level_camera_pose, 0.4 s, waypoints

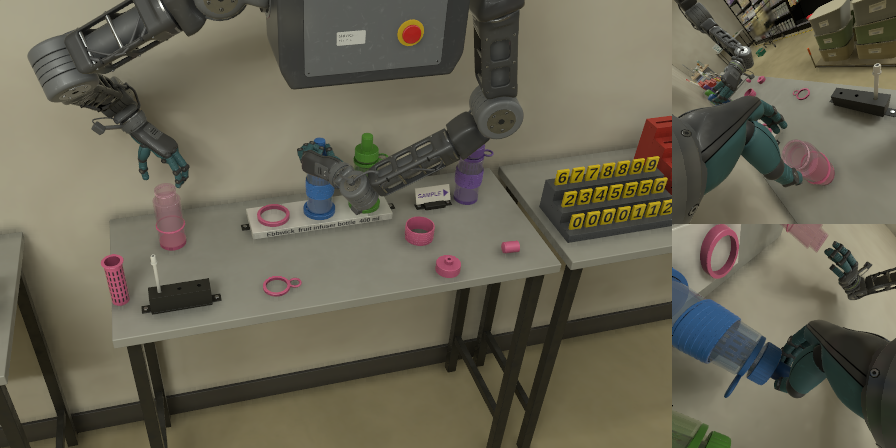R -28 991 1568, 5 0 100, -100 -2 5, 22, tips 12 28 124, 24 65 125, 9 65 125, -10 43 55. L -402 1010 1455, 0 100 0, -97 0 26, 74, tips 15 -2 125, 24 -91 125, 6 -91 126, -10 -40 66. Base. Camera 1213, 1 62 79, 100 -1 0
R493748642505500600400498505022t500500500i500500500m500500500r500500500 L399753614500600500403500526074t500500500i500500500m500500500r500500500 B500500500

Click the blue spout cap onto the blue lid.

R493748642504500600400498504007t503540482i496479492m497480491 L399752614500600500403500526069t500497500i500505500m500504500
